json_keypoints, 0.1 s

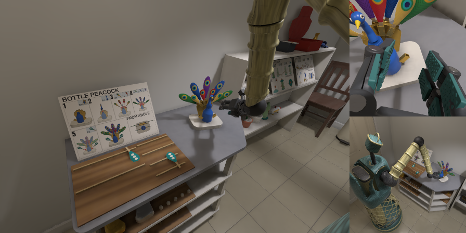R 753 -469 948, 81 -25 -52, -50 -76 -42, 49. Base. Camera 204 158 1376, 74 -40 -54, -45 -89 4
{"arm": {"points": [654.9, -439.7, 1010.6, 769.8, -443.3, 962.1, 735.5, -495.4, 933.3]}, "base": [0.0, 0.0, 0.000]}

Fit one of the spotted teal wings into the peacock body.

{"arm": {"points": [640.9, -384.1, 1015.0, 744.4, -387.1, 945.3, 708.2, -442.8, 927.8]}}
